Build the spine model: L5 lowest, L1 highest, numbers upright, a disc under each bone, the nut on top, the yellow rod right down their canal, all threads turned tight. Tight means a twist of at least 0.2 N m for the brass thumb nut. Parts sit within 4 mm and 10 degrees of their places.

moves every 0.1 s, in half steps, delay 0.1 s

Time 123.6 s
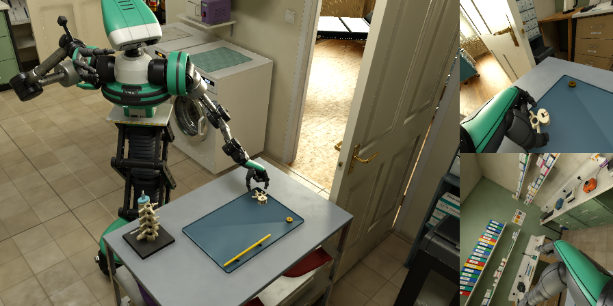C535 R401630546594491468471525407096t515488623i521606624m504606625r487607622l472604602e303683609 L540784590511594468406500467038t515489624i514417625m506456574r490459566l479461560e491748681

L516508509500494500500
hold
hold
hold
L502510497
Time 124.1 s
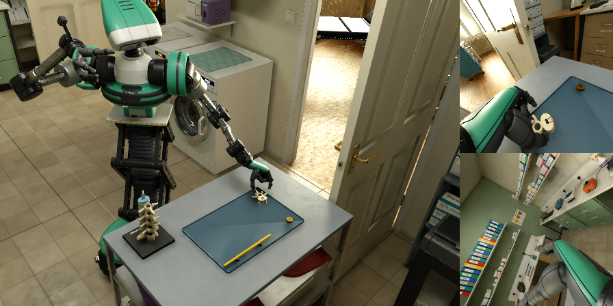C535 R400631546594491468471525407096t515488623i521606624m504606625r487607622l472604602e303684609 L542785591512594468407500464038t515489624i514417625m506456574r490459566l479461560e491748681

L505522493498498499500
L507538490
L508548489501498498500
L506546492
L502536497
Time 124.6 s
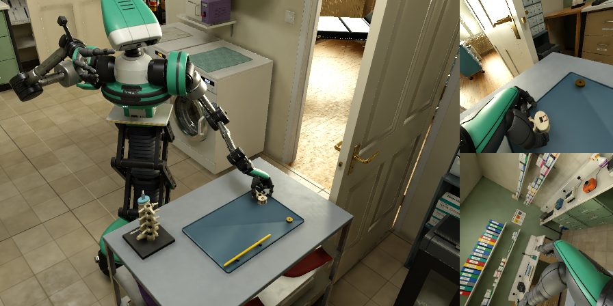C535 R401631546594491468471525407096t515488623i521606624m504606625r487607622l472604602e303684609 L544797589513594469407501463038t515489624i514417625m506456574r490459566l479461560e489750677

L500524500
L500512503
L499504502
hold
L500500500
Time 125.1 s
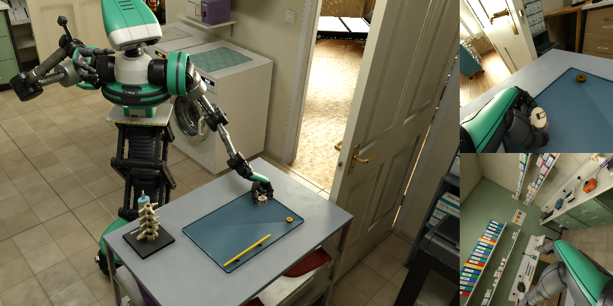C535 R401631546594491468471525407096t515488623i521606624m504606625r487607622l472604602e303684609 L543799589513594468407501463038t515489624i514417625m506456574r490459566l479461560e488750677

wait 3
Lt500495500i500505500
hold
Li500505500
Lt500496500i500505500
Li500505500
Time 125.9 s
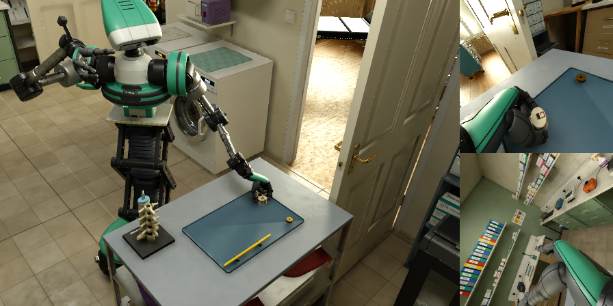C535 R401631546594491468471525407096t515488623i521606624m504606625r487607622l472604602e303684609 L544799589513594468407501463029t515484624i515424625m506456574r490459566l479461560e488750677

Lt500496500i500505500
Lt500496500i500505500
Lt500496500i500505500
Lt501500500i500501500
Lt501490498i502510498m500500499r500500499l500500499
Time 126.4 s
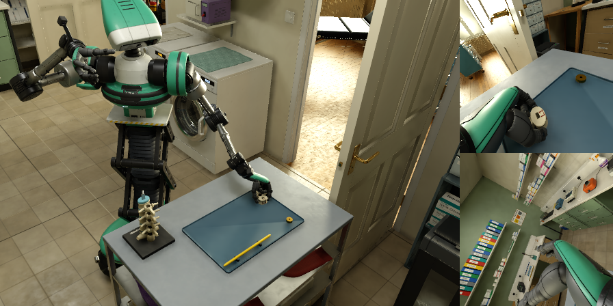C535 R401631546594491468471525407096t515488623i521606624m504606625r487607622l472604602e303684609 L544799589513594468407501463024t515481625i515428625m506456574r490459566l479461560e488750677

Lt502479495i503520495m500500497r500500497l500500497
Lt502471492i504527491l501500497
L500490500m500500497r500500497
L500476500t502472492i503528491m500500497r500500497l501499498e509492504
L495456497500504500500m500500497l501499498e513490506
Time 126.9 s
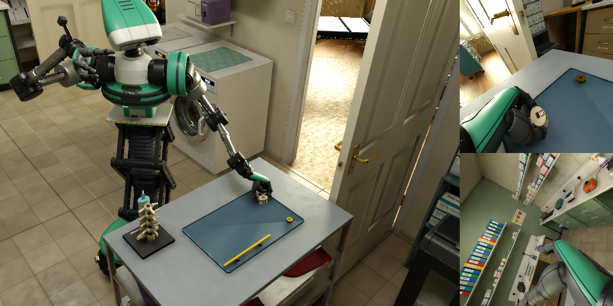C535 R401631546594491468471525407096t515488623i521606624m504606625r487607622l472604602e303683609 L544797589513594468407501463021t515479624i516430625m506456570r490460562l479461556e489750677

L486440492500510500500m500500497r500500497l500500498e513490509
L468440483500522500500m500500497l500500498e515488513
L447450468500538500500m500500497r500499497l500500498
L433460460500550500500
L428462457500554500500t502471491m500500497r500499498l500499498
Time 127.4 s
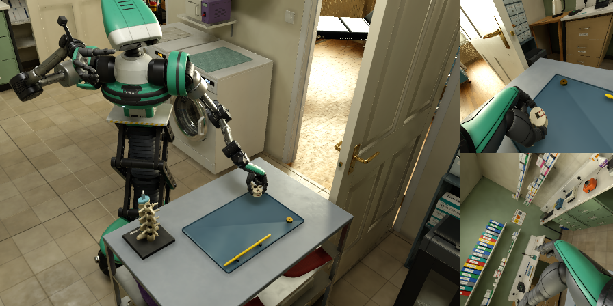C535 R401631546594491468471525407096t515488623i521606624m504606625r487607622l472604602e303684609 L532783582505594466401501489021t515479624i514430625m506456565r490459558l479460553e493746681

L426464456502554501500
L426464456502554501500m500499498r500499498e528478502
L426464456499556502500e531474497
L427464454499556502500r499499499l500499499e529476491
L427464454499554502500e528476481
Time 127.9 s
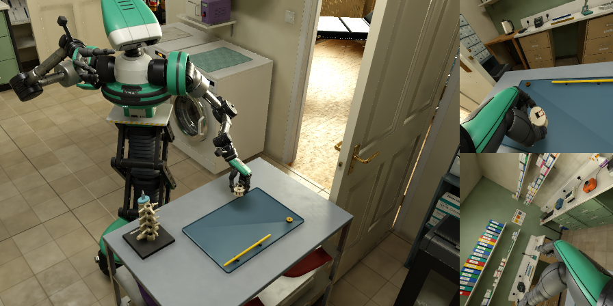C535 R401631546594491468471525407096t515488623i521606624m504606625r487607622l472604602e303683609 L512773570488594469408501540021t515479624i514430625m506455563r490458556l478459551e500741681

L426464453499554502500
L426464453500556500500
L427462454500556500500
L427462454499554502500
L426464453500554503500
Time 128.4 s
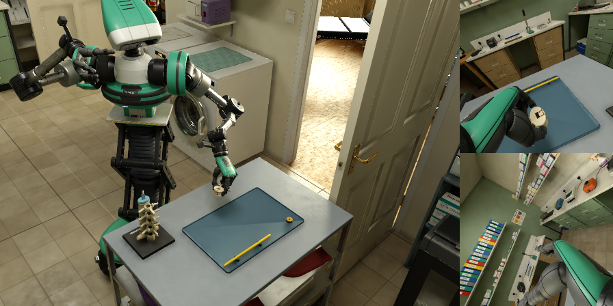C535 R401631546594491468471525407096t515488623i521606624m504606625r487607622l472604602e303683609 L491764558474594479440501580021t515479624i514430625m506455562r490458556l478458551e508734671

L426464453500554503500
L427462451499554502500
L425462450499556502500
L425460450499556502500
L427462451499554502500
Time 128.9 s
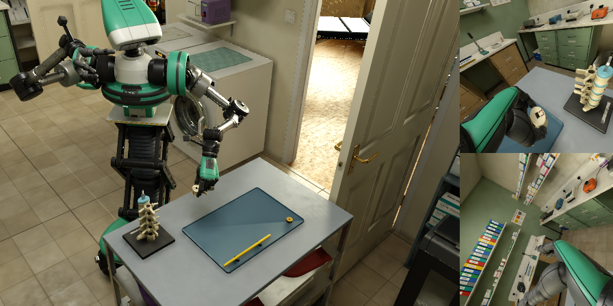C535 R401631546594491468471525408096t515488623i521606624m504606625r487607622l472604602e303683609 L470754546467594496488500599021t515479624i514430625m506455562r490458556l478458551e510727651

L424462452499552502500
L422462450499554504500
L422462450500554503500t501472492r500499500
L421464452499554502500
L421462452499554502500
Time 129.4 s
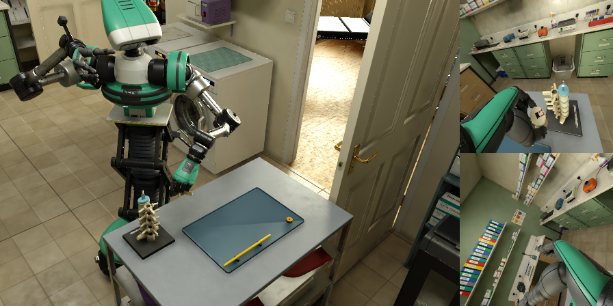C535 R401631546594491468471525408096t515488623i521606624m504606625r487607622l472604602e303683609 L449745533469594513538500592021t515479624i514430625m506455562r490457556l478458551e497727626

L422462455499552502500
L425464457497550500500
L439472465497542500500
L458480476499528502500
L478488489500516500500
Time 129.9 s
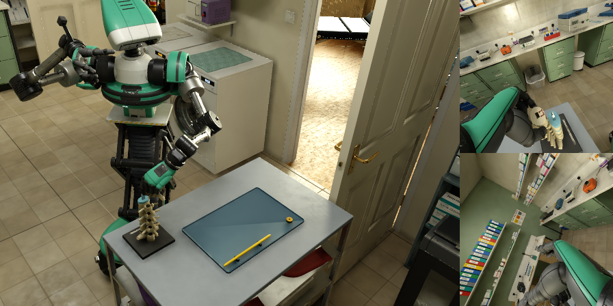C535 R400631546594491468471525408096t515488623i521606624m504606625r487607622l472604602e303683609 L431736523476594525573501569021t515479624i514430625m506455562r490457556l478458551e478716605

L492494497
hold
hold
hold
hold
L497500505497502500500
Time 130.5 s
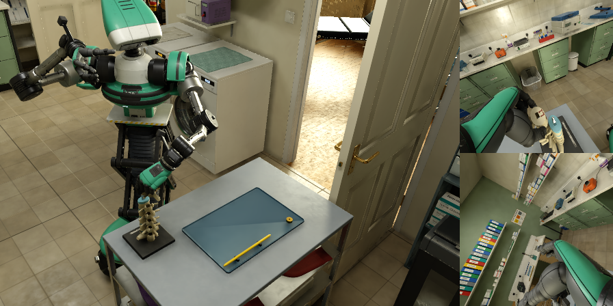C535 R401631546594491468471525407096t515488623i521606624m504606625r487607622l472604602e303683609 L430736523477594525574500567021t515479624i514430625m506455562r490457556l478458551e477715604

L491502513497506500500
L484502523497514500500
L478504528496518499500
L481510523497512500500
L490516515500506500500
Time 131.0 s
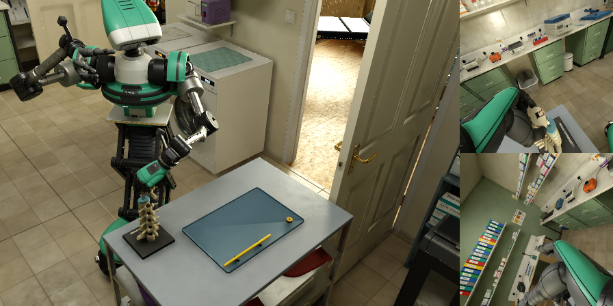C535 R400631546594491468471525407096t515488623i521606624m504606625r487607622l472604602e303683609 L426738528480595524581502559021t515479624i514430625m506455562r490457556l478458551e477718606

L497520505500504500500
L499526502
L500528500
L500528500
L500526500
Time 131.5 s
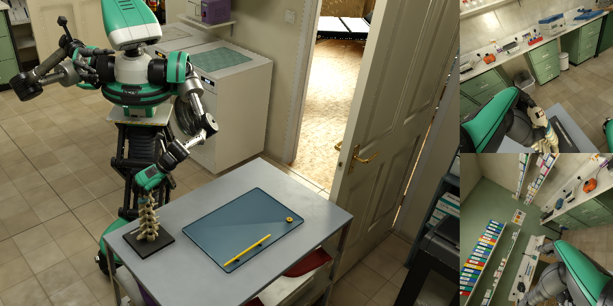C535 R401631546594491468471525407096t515488623i521606624m504606625r487607622l472604602e303683609 L426745529480595525582502557021t515479624i514430625m506455562r490457556l478458551e477721607

L502524501
L500518500
L500512500
hold
hold
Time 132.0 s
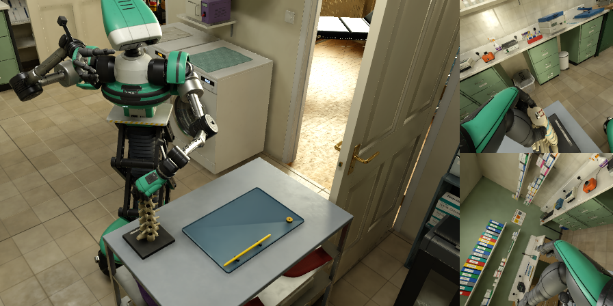C535 R401631546594491468471525407096t515488623i521606624m504606625r487607622l472604602e303683609 L426749529480595525582502557021t515479624i514430625m506455562r490457556l478458551e477722608

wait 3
L502500501
hold
hold
L502496501t500479495i504522494
Lt500493499i501508499
L500494500t500501500i500499500
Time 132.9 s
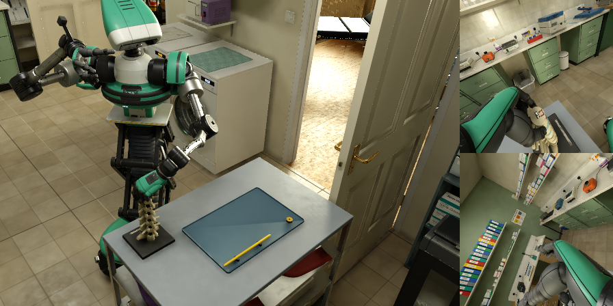C535 R400631546594491468471525407096t515488623i521606624m504606625r487607622l472604602e303683609 L426749529480595525582502557022t514479624i514428626m506455562r490457556l478458551e477722608

L501490498t500501500
L505478493t500502500i500499500
L510464485t500502500i500499500
L521452471t500505500i500495500m500500502r500501501l500501501
L534446458500498500500t500508500i500491500m500501506r500500503
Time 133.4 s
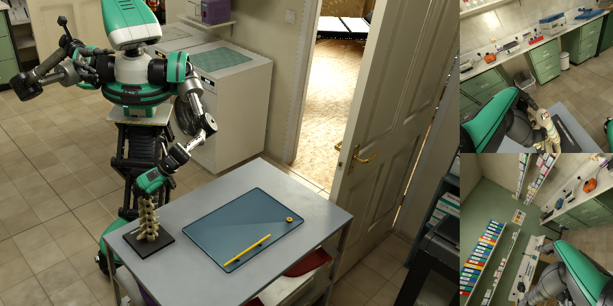C535 R401631546594491468471525407096t515488623i521606624m504606625r487607622l472604602e303683609 L429741525480595525582502557027t514482624i514425626m506455563r490457556l478459551e475717604

L555454460500492500500i501493500m500502507r500502506l500501504
L577470474500482500500t501504500m500501507r500501503l501501503
L600492497503470500500t501501500m500500506r500503504l501501506
L608512520504462501500r500502504
L585532543503460502500l501501504
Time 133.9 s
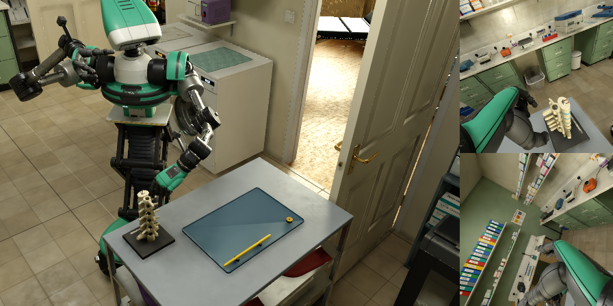C535 R400631546594491468471525407096t515488623i521606624m504606625r487607622l472604602e303683609 L451736521475594522568501573036t515489624i515418626m506457573r490460563l478461557e484714607

L552544561503462502500m500500501l500500502
L522554574503464502500r500499501e575556602
L500558576503466502500r500499501l500500501
L494546561503476502500
L494528540503486502500r500500501
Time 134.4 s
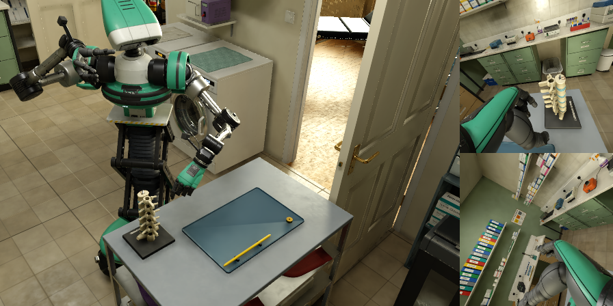C535 R400630546594491468471525407096t515488623i521606624m504606625r487607622l472604602e303683609 L457750540466593514540501592036t515489624i515418626m506457574r490460566l478461560e502727632

L497514518
L498504503502498501500
L500500500
hold
B501501499
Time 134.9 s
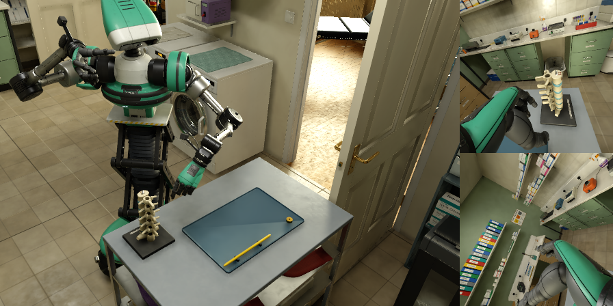C535 R400631546594491468471525407096t515488623i521606624m504606625r487607622l472604602e303683609 L456751541465593514538500592036t515489624i515418626m506457574r490460566l478461560e503728635

B506506499
B514514500
B521521500
B523523500
B518519500
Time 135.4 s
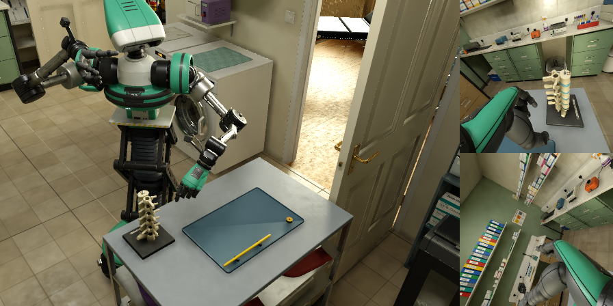C535 R408631538594491468471525408096t515488623i521606624m504606625r487607622l472604602e310683601 L464752532465593514539500592036t515489624i515418626m506457574r490460566l478461560e511728627

L499498502 B509510500
hold
hold
hold
hold
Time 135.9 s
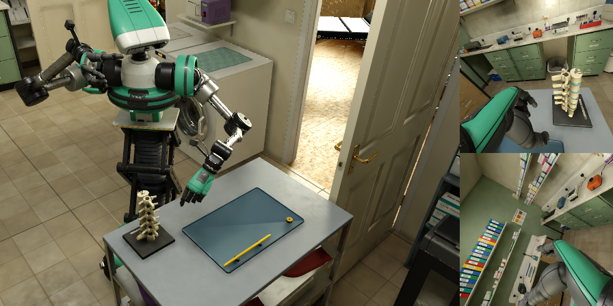C535 R409630537594490468471524407096t515488623i521606624m504606625r487607622l472604602e313683598 L465750531466593514539501592036t515489624i515418626m506457574r490460566l478461560e513728624

hold
hold
hold
hold
hold
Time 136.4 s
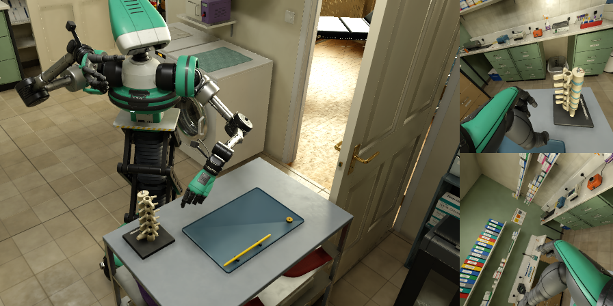C535 R410630536594491468471525407096t515488623i521606624m504606625r487607622l472604602e313683598 L466751530465593514539500592036t515489624i515418626m506457574r490460566l478461560e513728624

hold
Lt500501500i500497500m500500502
Lt500508501i502490501m499498518
Lt500516500i505482500m498478540
Lt500520499i506482499m499455545
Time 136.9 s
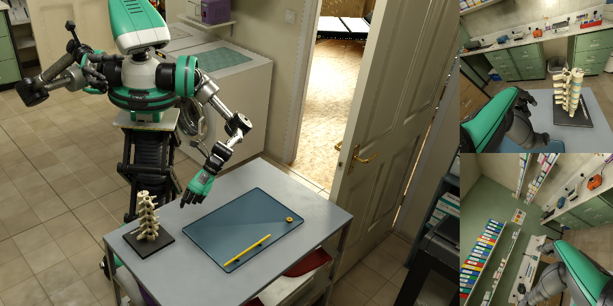C535 R411631535594491468471525408096t515488623i521606624m504606625r487607622l472604602e313683598 L466751530465593514539500592051t515497625i517408627m505454595r490460566l478461560e513728624

Lt500516498i506489499m501446532
Li504493498m502462512
Lm501477501
hold
Lm500495499
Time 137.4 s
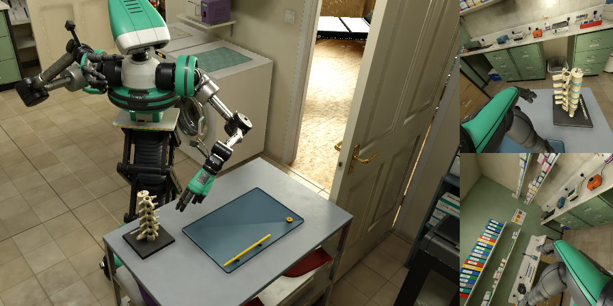C535 R410631535594491468471525408096t515488623i521606624m504606625r487607622l472604602e313683598 L466751530465593514539500592096t515512623i523394624m506395626r490460566l478461560e513728624

hold
hold
hold
L504502515498492499500t500491502i500509502m500504500
L511504532500482497500t500485502i500515502m500510500
L522508559499466494500t500485501i500515501m500511500
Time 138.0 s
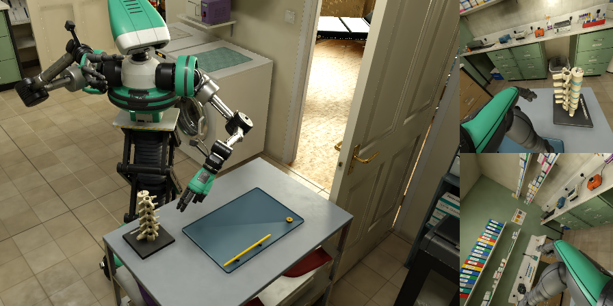C535 R410631535594491468471525408096t515488623i521606624m504606625r487607622l472604602e313683598 L468752535465593510529500596083t515501625i523406626m506401626r490460566l478461560e516728629

L533512579499454492500t500489500i500511500m500511500
L548518575499448492500t500491500i500510500m500512500e547466604
L563522556500446490500t500489500i500511500m500512500e524480588
L580530536502444490500t500488500i500510500m500512500
L591534520504444491500i500504500m500511500
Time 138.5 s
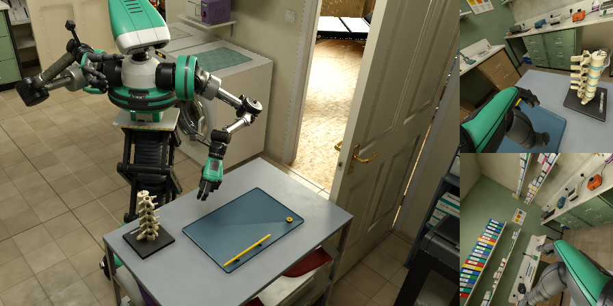C535 R410630536594491468471525407096t515488623i521606624m504606625r487607622l472604602e313683598 L482757549472596495484501599052t515486625i523421626m506417626r490460566l479461560e525722654

L599536515504444491500t500498500i500504500m500505500
L602536515505442489500t500498500m500504500
L601536517507442490500t500495499i500505499m500503499r500500499l500500499
L599536515507442490500t500499500i500501500m500502500r500499500l501500500
L600536514507442490500
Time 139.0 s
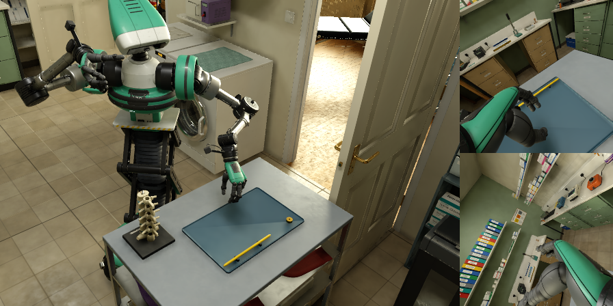C535 R410631535594491468471525407096t515488623i521606624m504606625r487607622l472604602e313683598 L509767553484598487436500577039t515480624i523426625m506425625r490460566l479461559e521728662

L600536514509442491500t500501500r500500501e495512489
L600536514509442494500e497508481
L600536514509442494500
L600536514511442495500
L600536514511442495500
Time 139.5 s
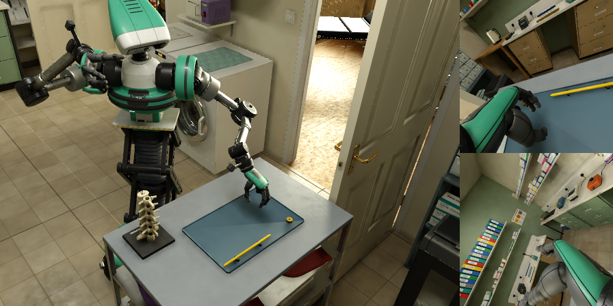C535 R410630535594491468471525408096t515488623i521606624m504606625r487607622l472604602e313683598 L540777557497599490404500528041t515481624i523425626m506425626r490460566l479461560e520731657

L600534514510442497500
L597536514511442498500
L596536513512444501500
L590532511510448500500
L566526510507460500500
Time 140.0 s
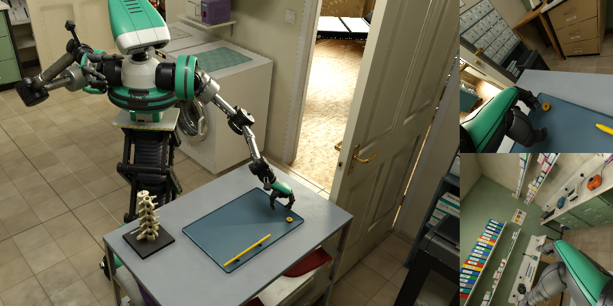C535 R410631535594491468471525408096t515488623i521606624m504606625r487607622l472604602e313683598 L564785560500600498402500482041t515481624i523425626m506425626r490460566l479461560e516733640

L539518508504474501500
L517508504503488500500
hold
hold
hold
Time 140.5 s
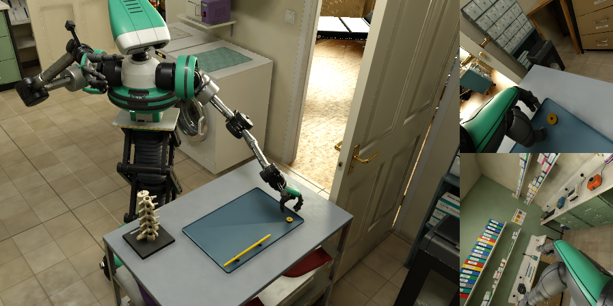C535 R410631535594491468471525408096t515488623i521606624m504606625r487607622l472604602e313683598 L569788562500600500404500470041t515481624i523425626m506425626r490460566l479461560e515732635

hold
hold
L500500500
L501502498
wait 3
L502512497
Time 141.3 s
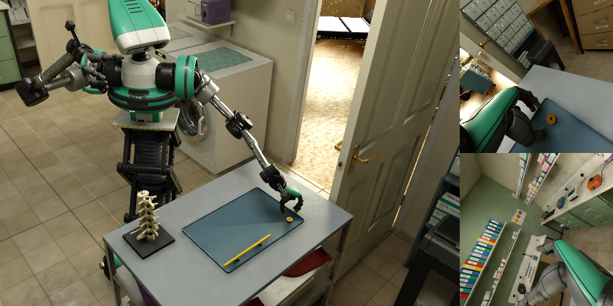C535 R410631535594491468471525408096t515488623i521606624m504606625r487607622l472604602e313683598 L569788561500600500404500471041t515481624i523425626m506425626r490460566l479461560e515732634

L504526491
L505536489502500501500
L505538489
L503534492
L501524498
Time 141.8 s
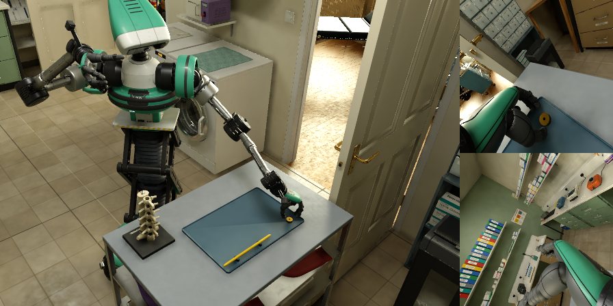C535 R410631535594491468471525408096t515488623i521606624m504606625r487607622l472604602e313683598 L570797559499600501404500471041t515481624i523425626m506425626r490460566l479461560e511733628

L502514501
L499510502
hold
hold
hold
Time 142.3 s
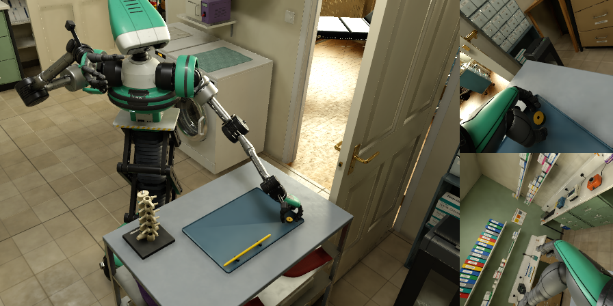C535 R410631535594491468471525408096t515488623i521606624m504606625r487607622l472604602e313683598 L570799559500600501404500471041t515481624i523425626m506425626r490460566l479461560e510733628

Lt500495500i500506500m500505500
hold
Lt500495500i500507500m500506500
Lt499496500i500507500m500506500
Lt499496500i500507500m500506500
Lt500496500i500507500m500506500
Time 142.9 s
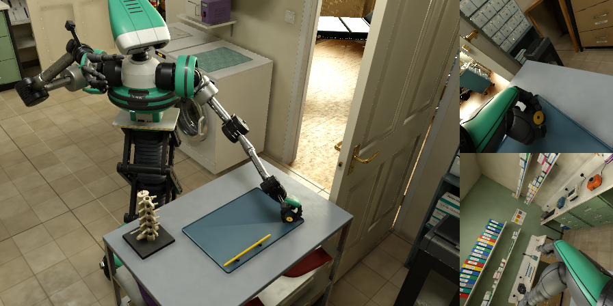C535 R410631535594491468471525408096t515488623i521606624m504606625r487607622l472604602e313683598 L570799559500600500404500471026t515475624i524434626m506433626r490460566l479461560e510733628

Lt500495500i500507500m500506500
Lt500501500i500502499m500506500
Lm500506500
Lt501493498i499506498m500501498r500500499
Lt501487497i499507498m500501498r500500497l500500498
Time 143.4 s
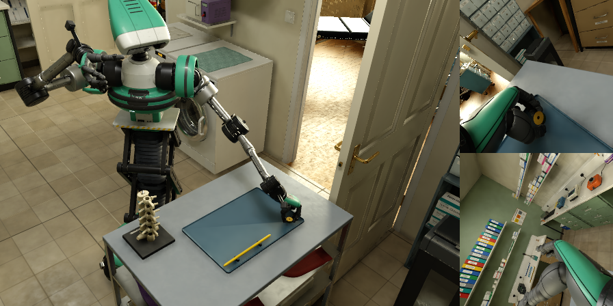C535 R410631535594491468471525408096t515488623i521606624m504606625r487607622l472604602e313683598 L570799559500600501404500471022t515476625i524437626m506441626r490460566l479461560e510733628

Lt501485497i499507499m500502498l500500497
L500492500r500500497
L500476500t502488497i499508498m500504498r500500497l501500497
L497456498500504500500m500505498r500500497e519490518
L489440495500510500500r500500497l501499498
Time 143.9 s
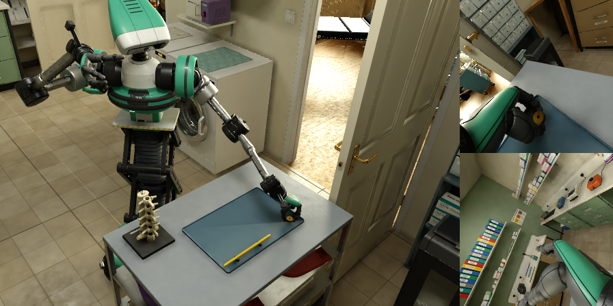C535 R410631535594491468471525408096t515488623i521606624m504606625r487607622l472604602e313683598 L570795558500600500404500472019t514473624i524438626m506439625r490460562l479461556e512733630

L472438491500522500500r500500497l500500498
L453450484500540500500t503487497i498509497m500505498l500500498
L439464479500550500500r500499497l500500498
L434468476500554503500l500499498
L432468475500556503500
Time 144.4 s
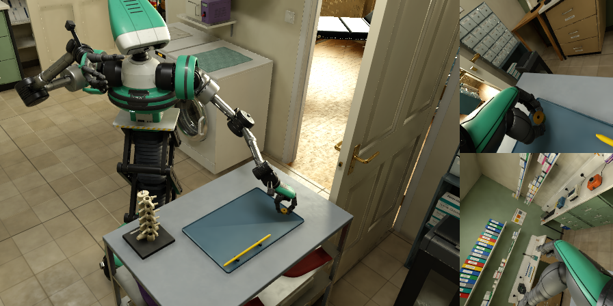C535 R410630535594491468471525407096t515488623i521606624m504606625r487607622l472604602e313683598 L559783555500600500400500503019t515473624i524438626m506439625r490460558l479460553e518731641

L432468475499556502500
L432468475499556502500r499499499l500499499e518480527
L432468475499556502500e518478520
L434468476500556500500e516480516
L434470476500556500500r500498499e515482510
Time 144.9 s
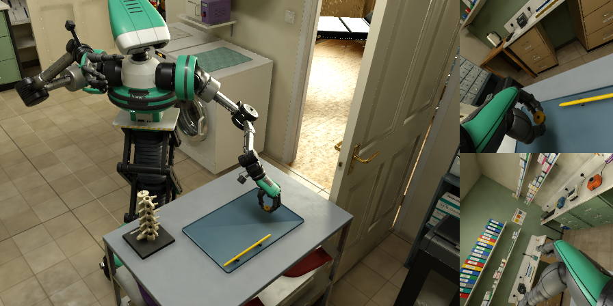C535 R410631535594491468471525408096t515488623i521606624m504606625r487607622l472604602e313683598 L538774547501600500418500557019t515473624i524438626m506439625r490458556l478459551e522727648

L432468475499554502500
L432468475500554503500
L434466476500556503500
L434466476499556502500
L434468476499554502500
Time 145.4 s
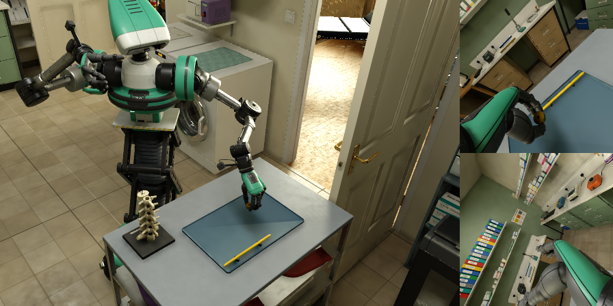C535 R410631535594491468471525408096t515488623i521606624m504606625r487607622l472604602e313683598 L522766541500600501453499588019t515473624i524438626m506439625r490457556l478459551e525722647

L432468475499554502500
L432468475499556502500
L435468474499556502500
L435468474499556502500
L434468476500554503500
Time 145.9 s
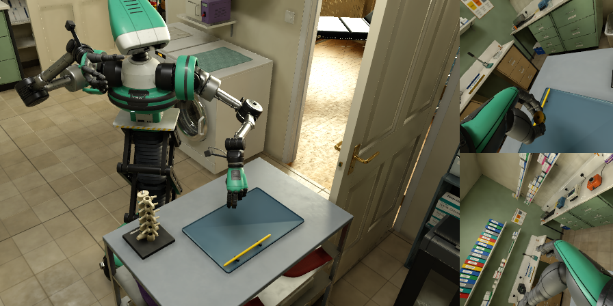C535 R410631535594491468471525408096t515488623i521606624m504606625r487607622l472604602e313683598 L501757534501600500509500600019t515473624i524438626m506439625r490457556l478459551e524720640

L434468476500554503500
L433468473499554502500
L432468475499554502500
L432468475499556502500
L434468476499556502500
